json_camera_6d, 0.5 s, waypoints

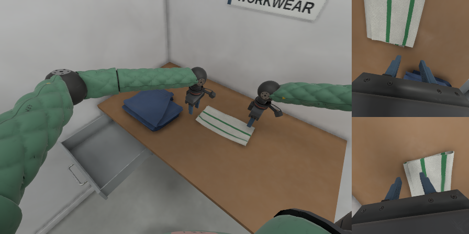R 402 24 848, 0 66 75, -62 59 -52, 48. L 99 -44 877, 2 65 76, -62 60 -51, 49. Base. Head -10 48. Camera 1513, 0 -66 -75
{"right": {"position": [0.402, 0.024, 0.848], "rotation": [0.788, 0.464, -0.404, -0.616, 0.591, -0.521], "gripper": 0.048}, "left": {"position": [0.099, -0.044, 0.877], "rotation": [0.784, 0.462, -0.414, -0.620, 0.600, -0.505], "gripper": 0.049}, "base": [0.000, 0.000, 0.000], "head": [-0.175, 0.836]}

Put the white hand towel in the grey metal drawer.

{"right": {"position": [0.399, 0.034, 0.857], "rotation": [0.788, 0.459, -0.410, -0.615, 0.594, -0.518], "gripper": 0.048}, "left": {"position": [0.213, -0.073, 0.954], "rotation": [0.784, 0.466, -0.410, -0.621, 0.589, -0.517], "gripper": 0.049}, "base": [0.000, 0.000, 0.000], "head": [-0.174, 0.836]}
